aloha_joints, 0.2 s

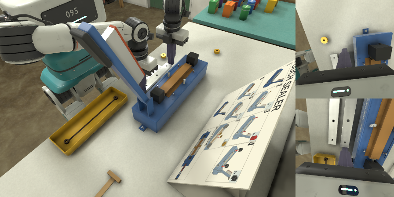R joints 107 1 -108 88 -71 74 -12, 409 53 843, 0 -1 -100, 100 7 0, 0. L joints 116 59 -119 119 98 -79 -29, 392 266 842, 0 1 -100, 100 8 0, 0. Torso joints 269. Camera 804 -300 1385, -48 46 -75, 74 67 -6
[2.016, 1.023, -2.074, 2.080, 1.710, -1.374, -0.506, 0.00, 1.874, 0.016, -1.888, 1.538, -1.248, 1.297, -0.216, 0.00, 0.269]

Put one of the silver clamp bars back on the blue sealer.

[2.017, 1.024, -2.068, 2.078, 1.719, -1.368, -0.511, 0.02, 1.874, 0.018, -1.881, 1.540, -1.246, 1.287, -0.217, 0.01, 0.269]
